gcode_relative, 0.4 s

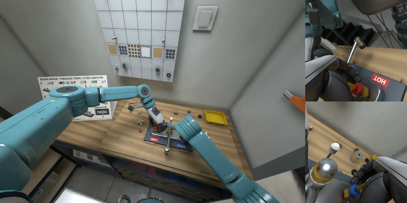R 469 -72 80, 0 1 -100, 93 -38 0, 33, tips 15 23 124, 24 71 125, 6 71 125. L 468 80 80, 0 -1 -100, 43 90 -1, 33, tips 15 -23 124, 24 -71 125, 6 -71 125. Base. Camera 147 20 578, 72 18 -67, 24 -97 0

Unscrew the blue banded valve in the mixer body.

T1 G91 G1 X-0.4 Y-1.1 Z-0.2 A-0.2 B-0.1 C-0.6 S33.7
T2 G91 G1 X-0.3 Y-0.2 Z0.3 A0.1 B0.3 C-0.9 S33.0
